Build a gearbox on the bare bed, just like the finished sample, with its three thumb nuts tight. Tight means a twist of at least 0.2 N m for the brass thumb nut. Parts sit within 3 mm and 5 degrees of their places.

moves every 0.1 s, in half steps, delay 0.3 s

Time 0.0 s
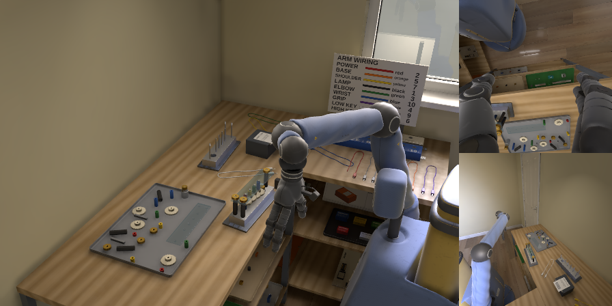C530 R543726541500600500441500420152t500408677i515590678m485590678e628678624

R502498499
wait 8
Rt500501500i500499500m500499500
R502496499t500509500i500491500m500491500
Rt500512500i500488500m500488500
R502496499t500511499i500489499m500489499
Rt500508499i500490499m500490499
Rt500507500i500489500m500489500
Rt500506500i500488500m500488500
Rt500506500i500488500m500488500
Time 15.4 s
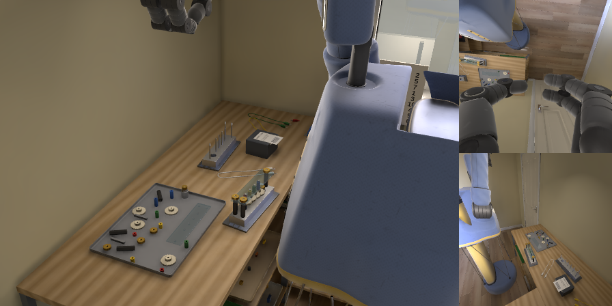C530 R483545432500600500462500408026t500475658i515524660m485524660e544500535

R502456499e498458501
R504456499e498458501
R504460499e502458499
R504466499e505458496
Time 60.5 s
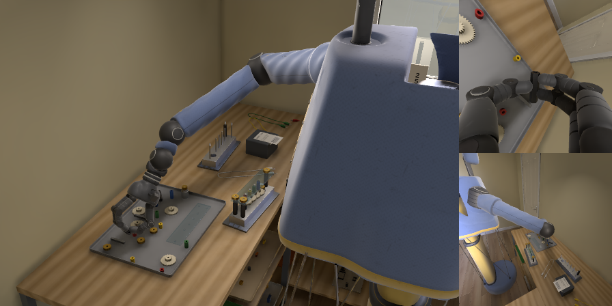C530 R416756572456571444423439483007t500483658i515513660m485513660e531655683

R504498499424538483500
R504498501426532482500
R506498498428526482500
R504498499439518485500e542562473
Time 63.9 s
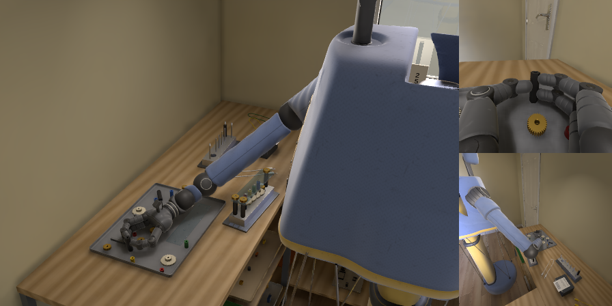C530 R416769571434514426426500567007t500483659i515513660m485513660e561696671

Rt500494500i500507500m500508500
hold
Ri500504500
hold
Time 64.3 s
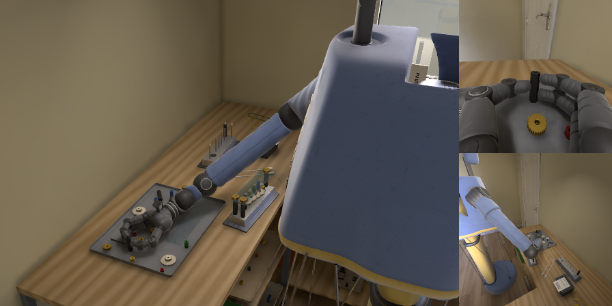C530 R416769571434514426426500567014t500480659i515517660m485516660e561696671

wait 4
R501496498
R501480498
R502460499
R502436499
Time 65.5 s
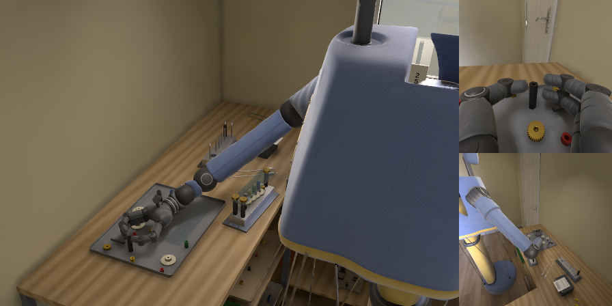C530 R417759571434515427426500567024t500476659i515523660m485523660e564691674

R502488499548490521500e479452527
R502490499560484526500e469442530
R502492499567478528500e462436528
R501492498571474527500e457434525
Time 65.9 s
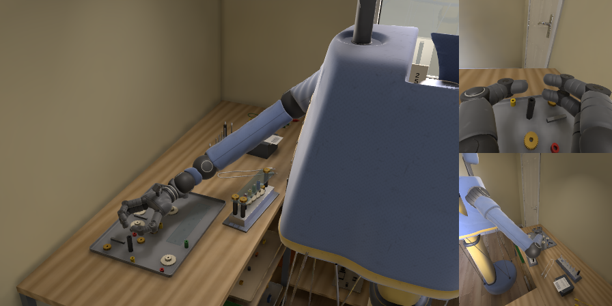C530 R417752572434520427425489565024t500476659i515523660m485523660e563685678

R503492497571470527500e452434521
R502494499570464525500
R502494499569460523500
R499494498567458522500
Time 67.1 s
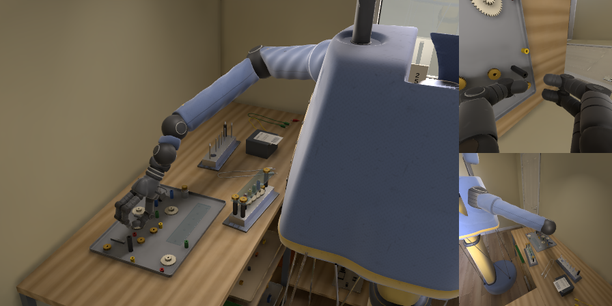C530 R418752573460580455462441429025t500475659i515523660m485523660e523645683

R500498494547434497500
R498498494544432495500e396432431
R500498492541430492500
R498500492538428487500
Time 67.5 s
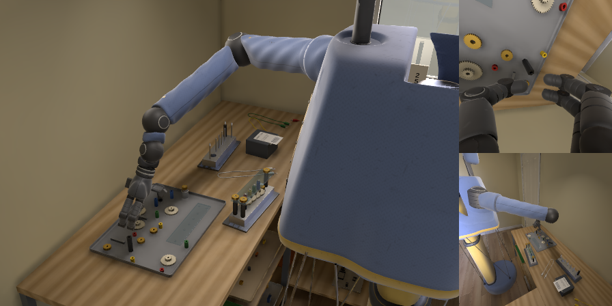C530 R418752573472591469498467406025t500475659i515523660m485523660e508634676

R500500492535430483500e407448411
R500502494529440485500e421458417
R503506495521452487500
R505518496512472490500
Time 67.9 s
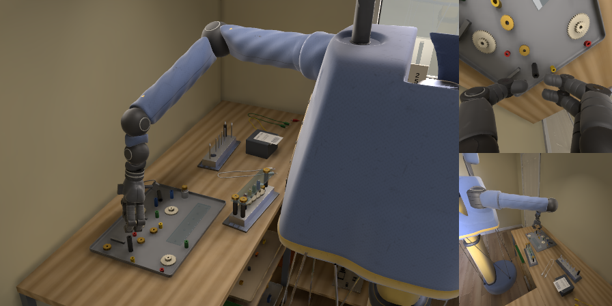C530 R418753573490599489552495415025t500475659i515523660m485523660e484618658

R503526497505490494500
R503524497
R501510498
R501502496
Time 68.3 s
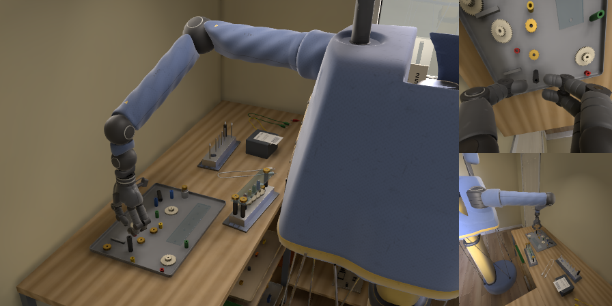C530 R419755574499600499574500433025t500475659i515523660m485523660e476616649

R501500496
hold
hold
R501500496500512500500
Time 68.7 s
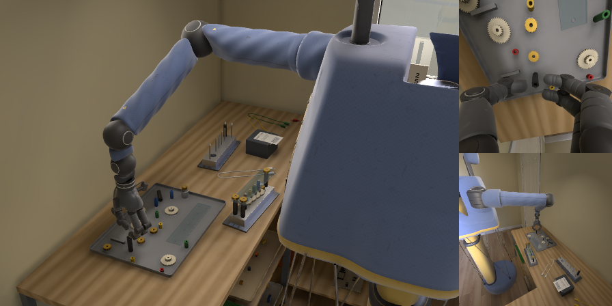C530 R419758574500600500574500433025t500475659i515523660m485523660e476617648

R503504495500526500500e499514498
R502508493500538500500
R500508494500542500500
R500512494500534500500
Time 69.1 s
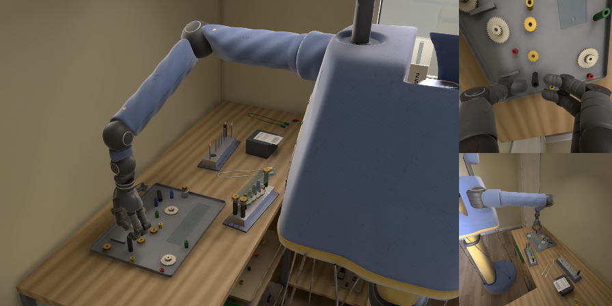C530 R419758573500600500572500431025t500475659i515523660m485523660e476617648

R500516494500520500500
R503524495
R501526498501502502500
R501528498
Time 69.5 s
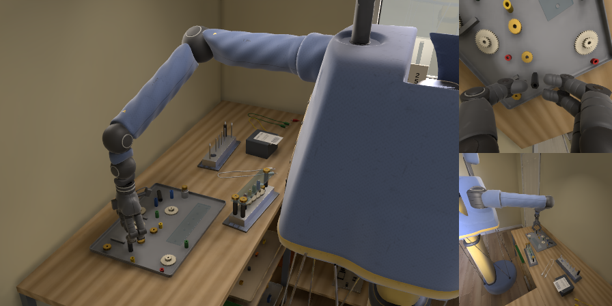C530 R419761572500600499551500414025t500475659i515523660m485523660e476622648

R501528498e495516491
R501526498e495514491
R499522498e498516494
R501514498e498516494
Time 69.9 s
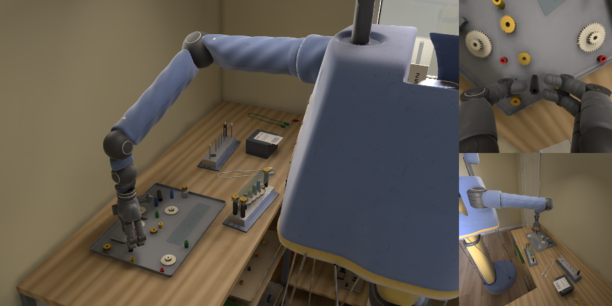C530 R419768572500600500548500412025t500475659i515523660m485523660e476627646

R501504498e499512496
hold
hold
Rt500507500i500495500m500495500
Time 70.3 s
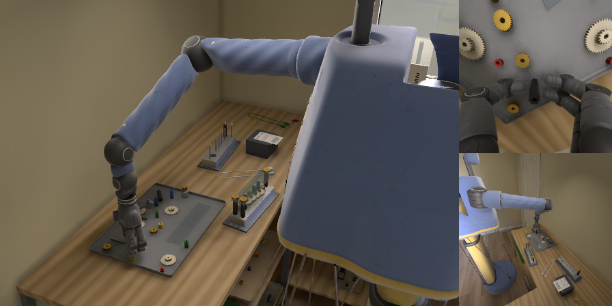C530 R419772572500600500548500412025t500475659i515523660m485523660e475629646

hold
Ri500495500m500495500
Rt500504500i500495500m500495500
Ri500495500m500495500
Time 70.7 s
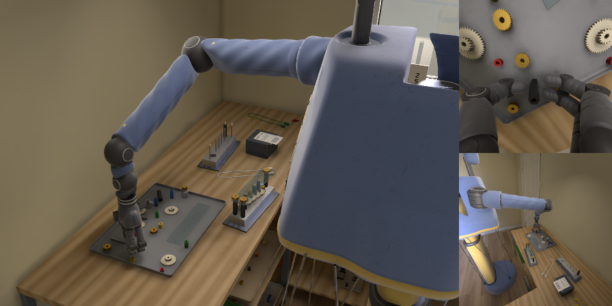C530 R419772572499600500548500412017t500480659i515519660m485520660e475629646

Rt500503500i500495500m500495500
Rt500498500i500495500m500500499
Rt500498499i500495500m500501499
Ri500495500
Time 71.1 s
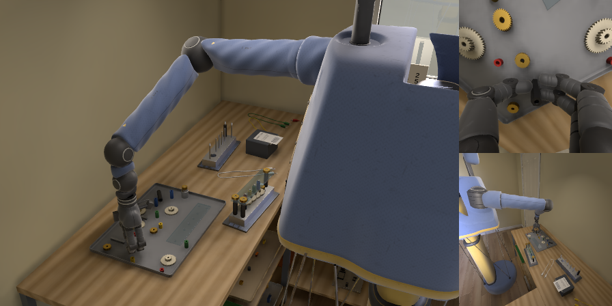C530 R419772572499600500548500412008t500483659i515514660m485515661e475629646

Rt500501499i500500499m500499500
Rt500504499i500500499m500498500
Rt500504500i500498500m500497500
Rt500501500i500501501m500500501
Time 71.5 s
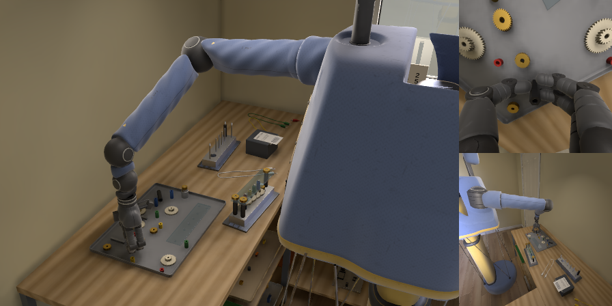C530 R419772572499600500548500412008t500482659i515509660m485516660e475629646

Rt500501499i500499500m500498499
Rt500503498i500499499m500497498
R502488499t500504497i500497498m500496497
R502468499t500504498m500496498
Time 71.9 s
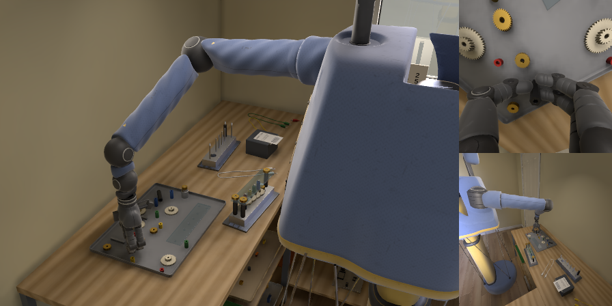C530 R419772572499600500548500412006t500484659i515509660m485515660e475629646

R501440498t500505498i500498499m500495498
R501414496
R506408507i500499500m500494498e508440519
R513416523i500499500
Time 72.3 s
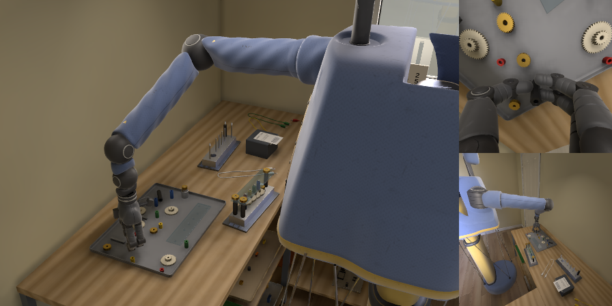C530 R419768572499600500548500412004t500484658i515507658m485515660e476628647

R526432551
R540446584
R551462608
R556476619
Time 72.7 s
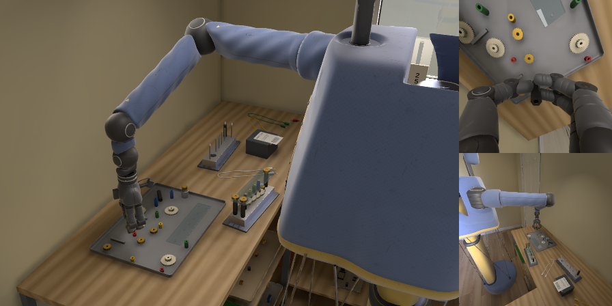C530 R422749578499600500548501412003t500485659i515506658m485516661e481614655

R557486621501500498500e587478576
R557492621501498498500e590478571
R556494619e596482570
R559494620e601490566
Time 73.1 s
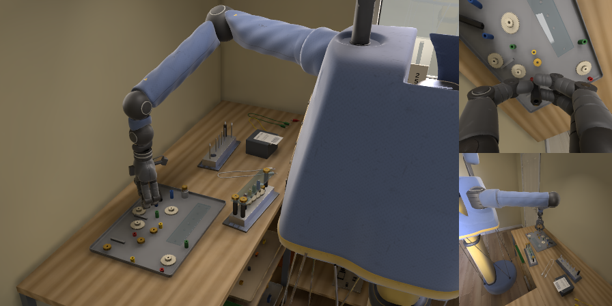C530 R433743602499600499548500412003t500485659i515506658m485516661e499608672

R557492623e601490560
R559492622502498499500e601494553
R557490623e605492550
R557492621e603492545
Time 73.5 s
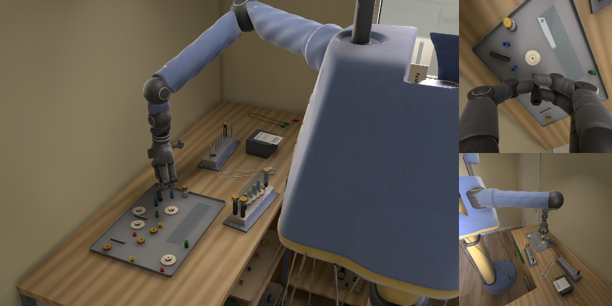C530 R443743625499600499549500413003t500485659i515506658m485516661e515605683

R557494621502498499500e599494537
R557494621i500499500m500493497e600498533
R557492621e593502527
R557492621e588504522
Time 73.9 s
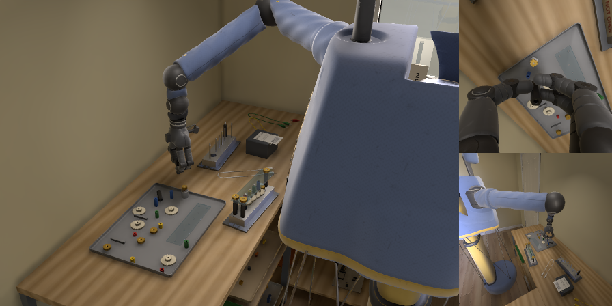C530 R457741654499600500550500414003t500485659i515506658m485516661e542602696

R557492621502498499500e596520522
R559492620
R561494622
R555490623502498499500
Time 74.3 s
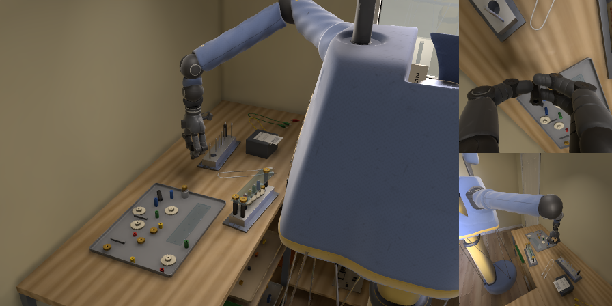C530 R469740680499600500551500414003t500485659i515505658m485515661e563604701

R557492621e554498505
R557492621
R557492621
R559494620502498499500
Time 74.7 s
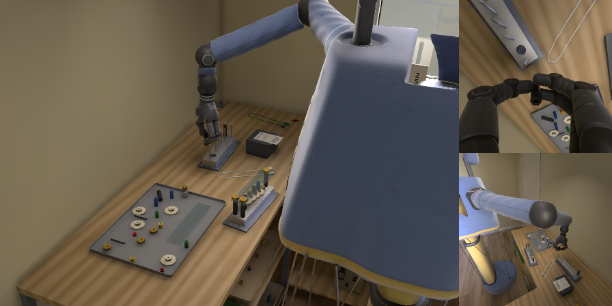C530 R480740703500600499553500415003t500485659i515505658m485515661e576606703

R559490622e525500501
R557492621
R555494615
R552502604
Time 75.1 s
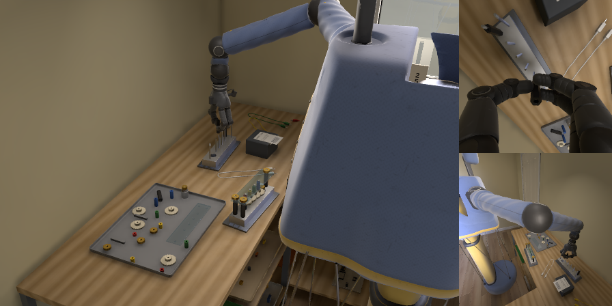C530 R492739729500600499553499415003t500485659i515505658m485515661e586606703

R541506582
R527512555
R514512527
R504504507502498499500
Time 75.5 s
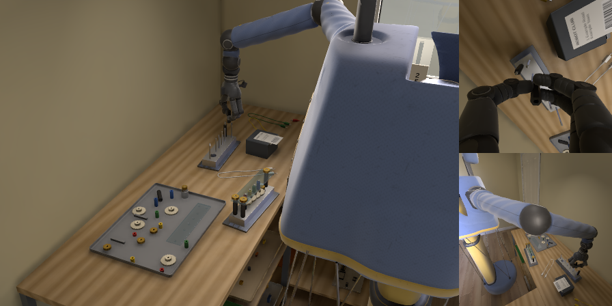C530 R503739753500600499553499415003t500485659i515505658m485515661e589606703

hold
hold
hold
hold
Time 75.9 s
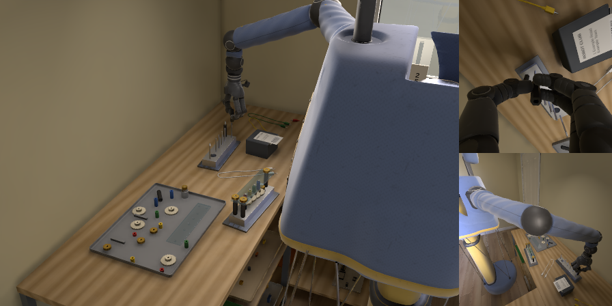C530 R505742759500600499554499416003t500485659i515505658m485515661e588608703

hold
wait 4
R501494496
hold
hold
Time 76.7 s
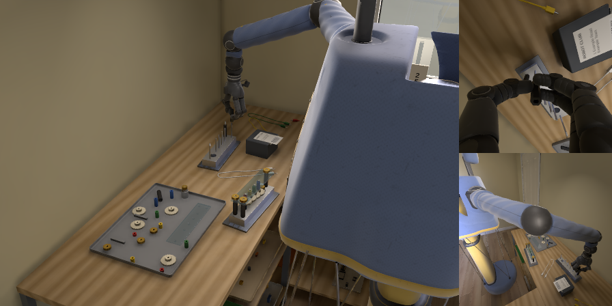C530 R505742759500600500554500416003t500485659i515505658m485515661e588608703

hold
R499502498498500501500
R500508500496500501500
R500512500t500504498m500492496
R501514498
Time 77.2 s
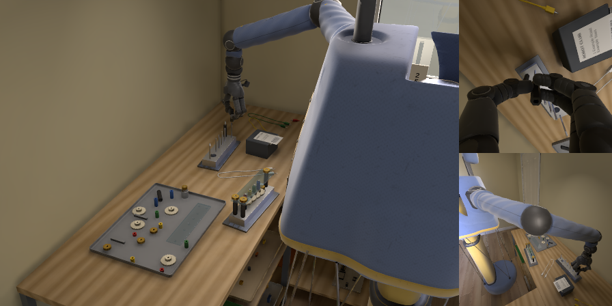C530 R505741759500600500554500416003t500485659i515505658m485515661e588608703

R503524495
R503534495
R501542498
R501546498
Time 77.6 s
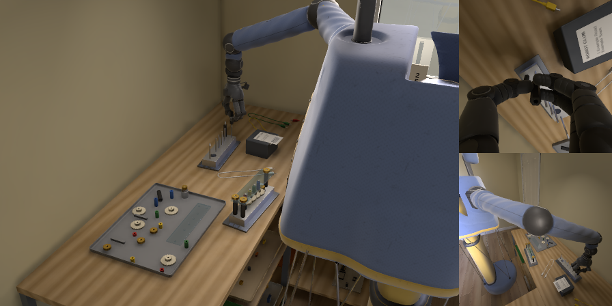C530 R505745759500600498554498416003t500485659i515505658m485515660e586609703

R501548496
R501546496
R501534496
R501520498
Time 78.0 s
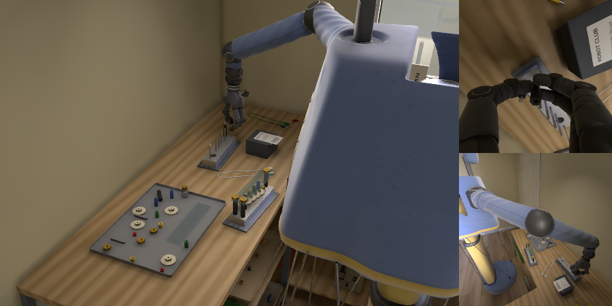C530 R505755759500600498554498416003t500485659i515505658m485515660e582613703

R501506498
R501500498
hold
hold
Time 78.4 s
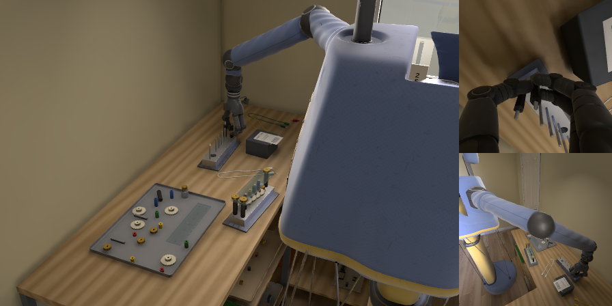C530 R505762759500600498554498416003t500485659i515505658m485515660e580617703

hold
Rt500502499m500496498
Rt500499500m500499500
Rt500498500i500502500m500502500
Rt500497500i500503500m500503500
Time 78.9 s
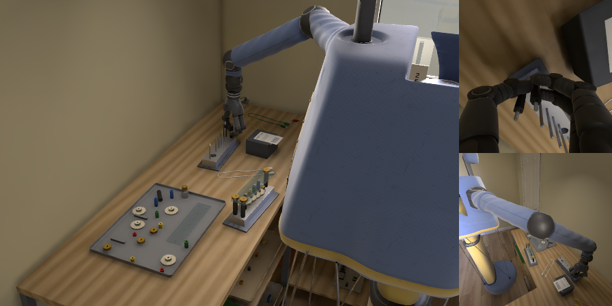C530 R505763759500600498554499416003t500485659i515505658m485515660e580617703

Rt500496500i500505500m500505500
Rt500494500i500512501m500507500
Rt500496500i500512502m500503500
Ri500510502
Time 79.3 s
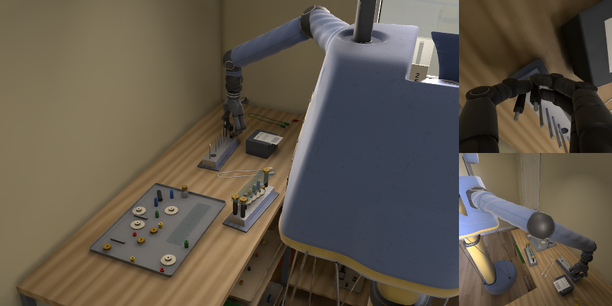C530 R505763759500600498554499416008t500481659i515507658m485518661e580617703

hold
hold
hold
Ri500501500
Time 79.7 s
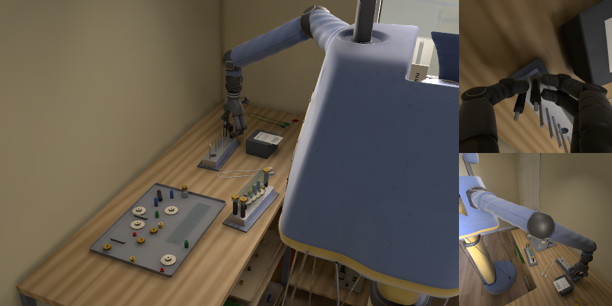C530 R505763759500600498554499416020t500478659i515519660m485521661e580617703

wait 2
R501484496
R501464496
R501440498
R501420498e509472503
R502420493e509470502
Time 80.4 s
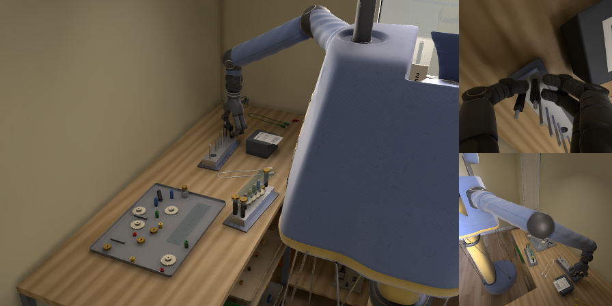C530 R505760759500600498554499416021t500477659i515520660m485521661e581616703

R497434488
R487456470
R470474442499502498500
R455482413499504498500
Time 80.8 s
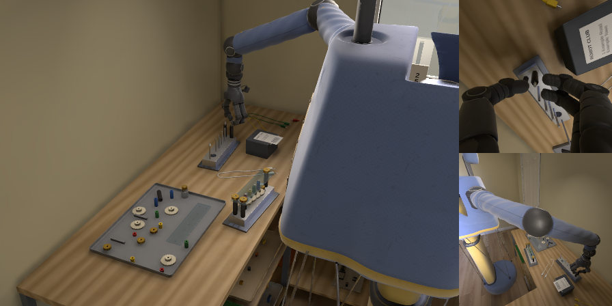C530 R505745758499600498554499416021t500477659i515521660m485521661e587609703

R445490391499504498500
R439494378500506500500
R436498375500506500500e462496499
R436500375500506500500e452494500
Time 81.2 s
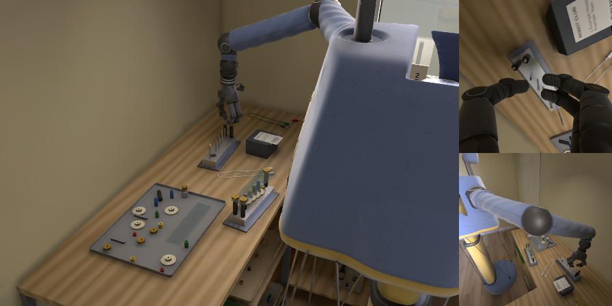C530 R496742742500600499552499415021t500477659i515521660m485521661e587608703

R436500375498508501500e449502498
R438500375498508501500e444504496
R436500375498508501500
R436500375500508500500
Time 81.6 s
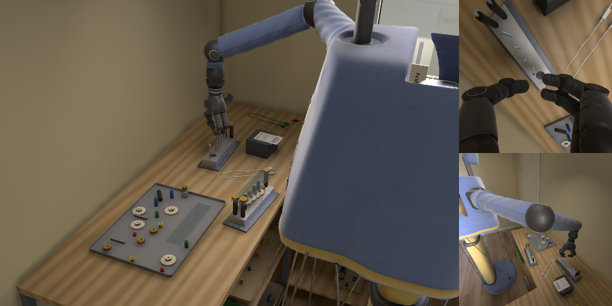C530 R482742717500600500548500412021t500477659i515521660m485521661e579607703

R438500375500508500500
R437500373498506501500e421508488
R438500375498506501500e416504483
R436504377500506500500e406510480
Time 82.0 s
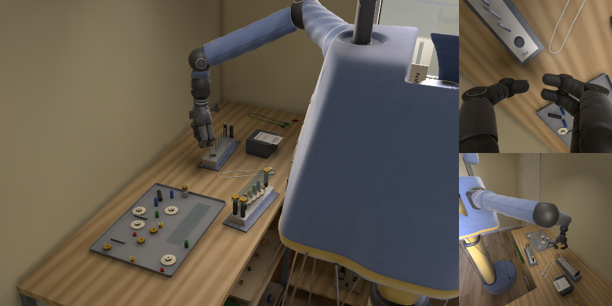C530 R469743691500600500542500409021t500477659i515521660m485521661e566609702

R436510377500506500500e405518474
R441522384498506501500e408520471
R449538398
R466556427
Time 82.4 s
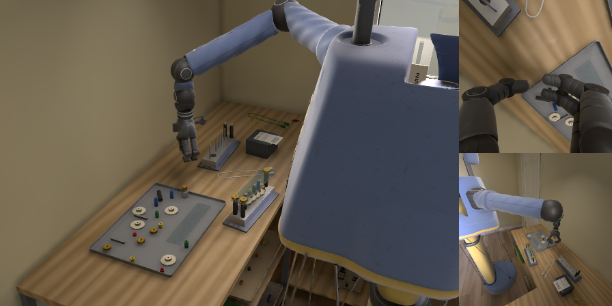C530 R455745665500600501538500408021t500477659i515521660m485521661e546610697

R481570458
R493566483
R499552496501500502500
R501532498
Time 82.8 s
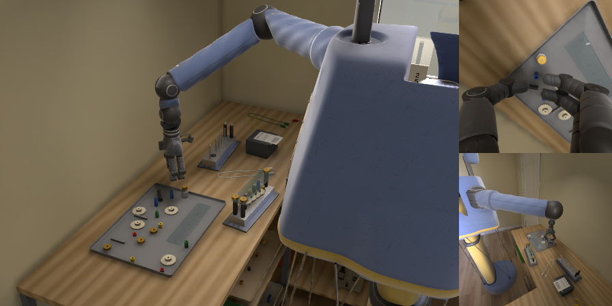C530 R447756649500600500537500407021t500477659i515521660m485521661e531617691

R501514498
hold
R501498498
hold
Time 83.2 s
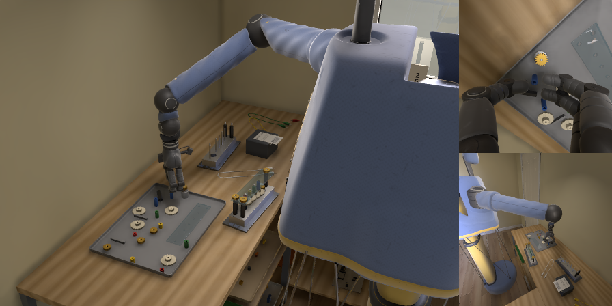C530 R446765649500600500537500407021t500477659i515521660m485521661e529622690

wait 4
R501498498
hold
hold
hold
R500508500e495504497
R500520500e493510496
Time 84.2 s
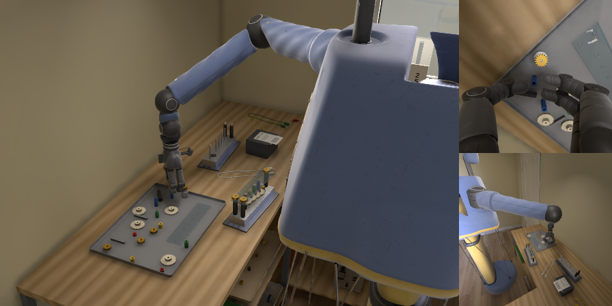C530 R446765649500600500537500407021t500477659i515521660m485521661e530623690

R502524499e490512495
R502524499e494518495
R499522498e494518495
R501524498
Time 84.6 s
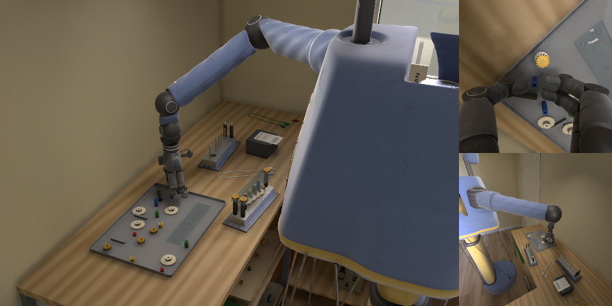C530 R446768649500600500537500407021t500477659i515521660m485521661e529623690

R501520498
R502518499
R501510498
R501504498
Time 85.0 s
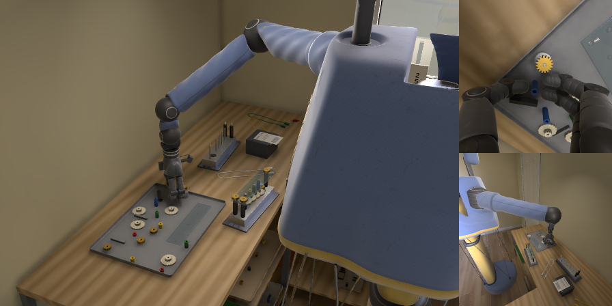C530 R446774649500600500537500407021t500477659i515521660m485521661e527627689

hold
hold
hold
Rt500506500i500495500m500494500
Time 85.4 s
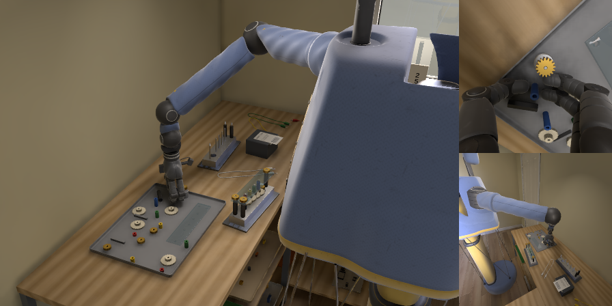C530 R446776649500600500537500407021t500477659i515521660m485521661e527628688

hold
Ri500495500
Rt500504500i500495500m500494500
Ri500495500m500494500
Rt500499499i500495500m500499499
Rt500498499i500495500
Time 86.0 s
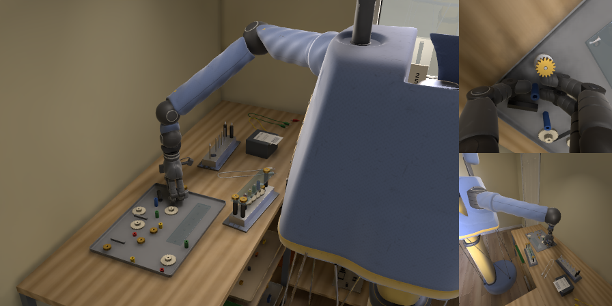C530 R446776649500600500537500407011t500483659i515516660m485516661e527628688

Ri500495500
Rt500502499i500500499m500497499
Rt500504499i500500499m500495499
Rm500496499
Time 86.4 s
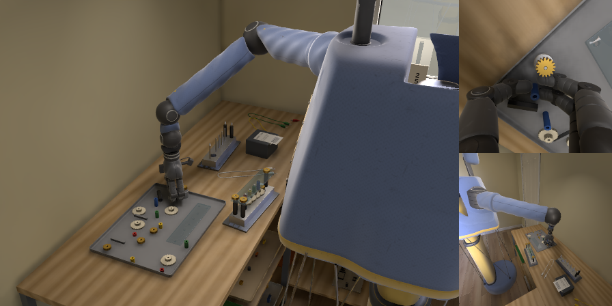C530 R446776650500600500537500407007t500482659i515510660m485514660e527628688

Rt500503499m500496499
Rt500503499
R501484498i500499500
R501464498
